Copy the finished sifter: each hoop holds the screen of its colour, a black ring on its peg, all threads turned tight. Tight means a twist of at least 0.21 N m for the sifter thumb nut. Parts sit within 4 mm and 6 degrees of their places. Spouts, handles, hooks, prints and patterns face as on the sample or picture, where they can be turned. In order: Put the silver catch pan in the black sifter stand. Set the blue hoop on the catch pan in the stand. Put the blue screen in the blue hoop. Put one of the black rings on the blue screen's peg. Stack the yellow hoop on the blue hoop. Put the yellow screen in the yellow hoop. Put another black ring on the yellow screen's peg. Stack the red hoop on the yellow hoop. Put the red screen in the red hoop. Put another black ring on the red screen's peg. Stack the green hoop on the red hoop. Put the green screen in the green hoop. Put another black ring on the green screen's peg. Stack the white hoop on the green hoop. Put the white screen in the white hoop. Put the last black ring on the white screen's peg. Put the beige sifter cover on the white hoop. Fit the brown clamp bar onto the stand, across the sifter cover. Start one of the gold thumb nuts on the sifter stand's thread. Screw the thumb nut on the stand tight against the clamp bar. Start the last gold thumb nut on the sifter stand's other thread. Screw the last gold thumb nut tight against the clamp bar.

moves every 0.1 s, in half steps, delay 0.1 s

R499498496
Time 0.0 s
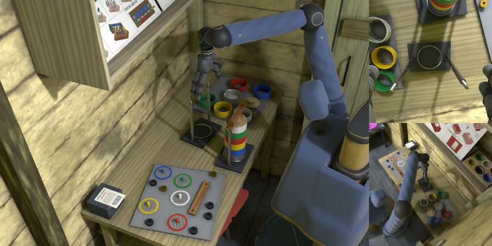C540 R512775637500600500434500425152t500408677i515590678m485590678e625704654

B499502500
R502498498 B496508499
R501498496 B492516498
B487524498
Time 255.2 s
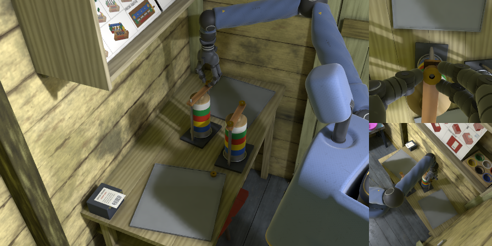C540 R514784661499600500578501438019t500478677i515520677m485519678e619679637

R504496497500566500500e492500500
R503496495500566500500e490488492
R503494495500564500500
R503494495500566500500
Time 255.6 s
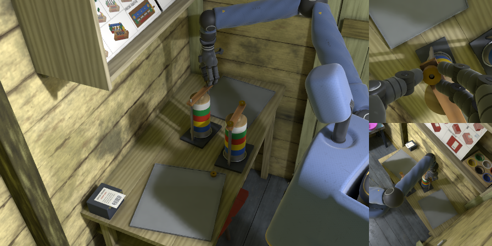C540 R514784662500600500538501408019t500478677i515519677m485519677e620678637

R504496497500566500500e495510505
R503496495498564500500e492502502
R503494493500564500500e494504501
R503494495500564500500e493492493
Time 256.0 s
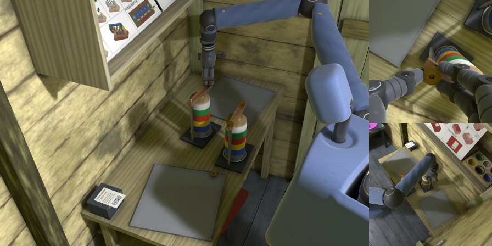C540 R514784662500600500488500401019t500478677i515519677m485519677e620680638

R503494493498564500500
R503494493500566500500e495510505
R503496495500566500500e495508503
R503494493500564500500e493494495
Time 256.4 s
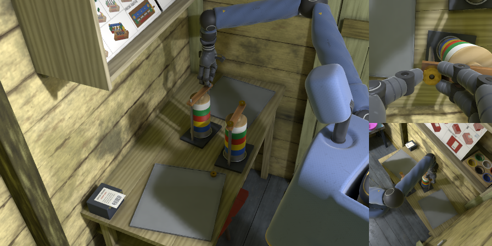C540 R514784662500600500442500419019t500478677i515519677m485519678e620679637

R503494493500564500500e493496497
R503494493500566500500
R503494493498566500500
R501496494498564500500e494500499
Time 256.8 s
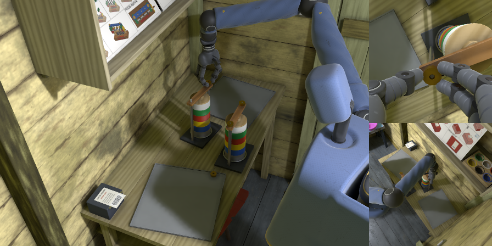C540 R515784661500600501409501458019t500478677i515520678m485520678e620679637

R500494492500564500500e492488491
R500494492500566500500e494502499
R501494494500566500500e498516509
R499494494500564500500e496502501
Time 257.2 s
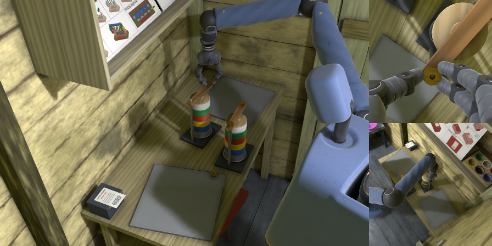C540 R515784661500600500400500507019t500479676i515520678m485520678e620679637

R499494494500564500500e495494495
R498494492500566500500e496504501
R499494494500564500500e500516508
R499494494500564502500
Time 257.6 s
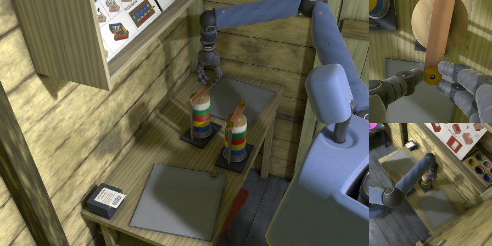C540 R515784661501600500416501555018t500479676i515520678m485520678e620679637

R499494494500566502500i500494498m500493498e500520510
R499494494500556500500t500504498i500497499m500497499
R499494494500542500500t500499500i500501500m500501500
R499494496500526500500t500498500i500501500m500502500
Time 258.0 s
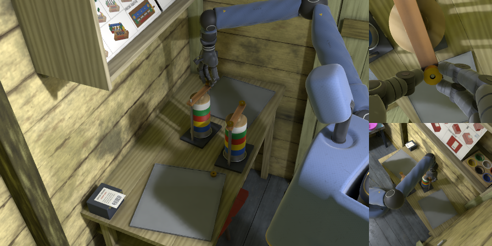C540 R515784661500600500451500587019t500479676i515521678m485520678e620682639

Rt500497500i500503500m500502500
Rt500496500i500504500m500503500
hold
Ri500501500
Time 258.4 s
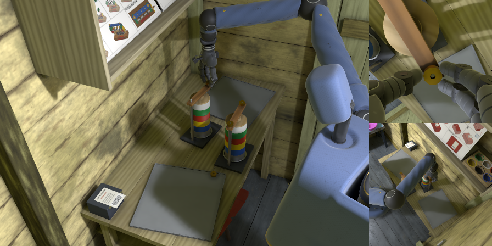C540 R514784660500600500461500592025t500476676i515523678m485523678e620683639

Rt500499500
Ri500501500
R500500498
hold
hold
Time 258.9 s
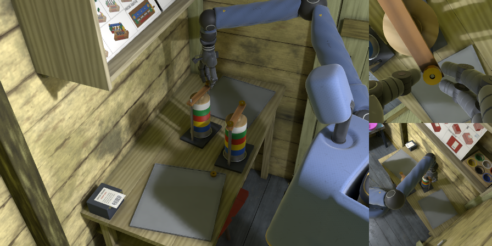C540 R514784661500600500461500592029t500474676i515525678m485525678e620683639

R501496496500496500500
R502494498500478500500
R502494498500454500500e494484491
R500494498500430500500e490468482
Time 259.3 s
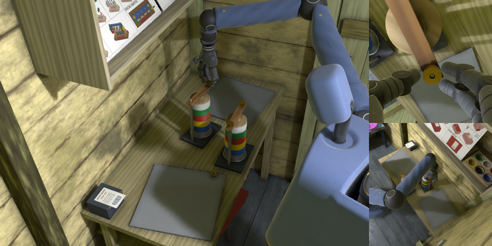C540 R515784661500600500450500587029t500474676i515526678m485525678e620683639

R499494496500414500500
R502496498502406500500e493480487
R502498500502404500500
R502496498500402500500e491478484
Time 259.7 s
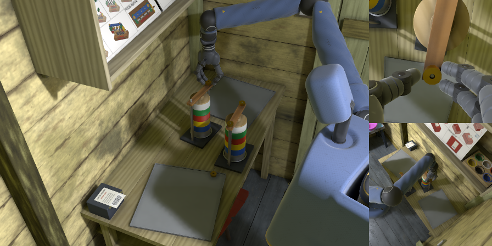C540 R515784661500600500407500537029t500474676i515526678m485525678e619676635

R500496498500402500500
R500496498500402500500e489478484
R500496498500402500500
R500496498502404500500e486476480
